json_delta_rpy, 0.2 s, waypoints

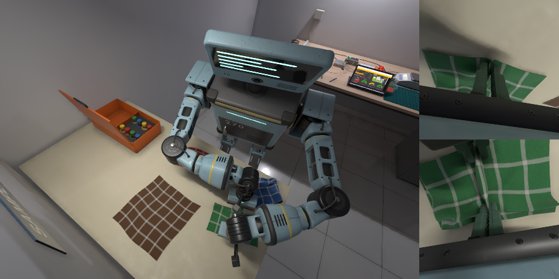R 439 97 16, 28 2 -96, 11 -99 1, 3. L 529 106 15, -19 -2 -98, 11 -99 0, 8. Base. Camera 786 70 831, -63 -23 -74, -39 92 6

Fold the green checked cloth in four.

{"right": {"position": {"x": 0.1, "y": 0.0, "z": 0.0}, "rotation": {"roll": -0.1, "pitch": 0.2, "yaw": -0.1}, "grip": 0.00}, "left": {"position": {"x": -0.8, "y": 0.6, "z": -1.0}, "rotation": {"roll": -0.1, "pitch": 0.2, "yaw": 0.0}, "grip": 0.06}}
